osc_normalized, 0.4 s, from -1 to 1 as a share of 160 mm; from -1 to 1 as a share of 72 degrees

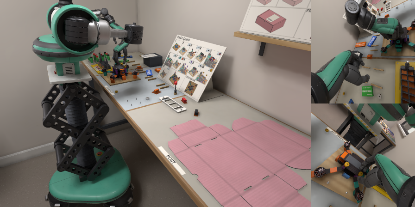R 321 151 95, -1 0 -100, -100 -8 1, 22, tips 15 28 124, 24 65 125, 7 65 125, -10 40 66, -21 39 60. L 382 354 185, 0 0 -100, -63 77 0, 21, tips 15 -22 125, 15 -72 125, 6 -43 74, -10 -40 66, -22 -39 60. Base. Camera -97 -1147 494, 41 78 -47, 89 -46 -1

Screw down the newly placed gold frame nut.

[0.001, 0.006, -0.014, 0.000, 0.000, 0.000, 0.74, -0.001, 0.032, 0.000, 0.000, -0.026, 0.000, 0.000, -0.032, 0.000, 0.000, 0.000, 0.000, 0.000, 0.000, 0.000, 0.000, 0.000, 0.000, 0.000, 0.000, 0.000, 0.55, 0.000, 0.000, 0.000, 0.000, 0.000, 0.000, 0.000, 0.000, 0.000, 0.000, 0.000, 0.000, 0.000, 0.000, 0.000, 0.000, 0.000, 0.000]
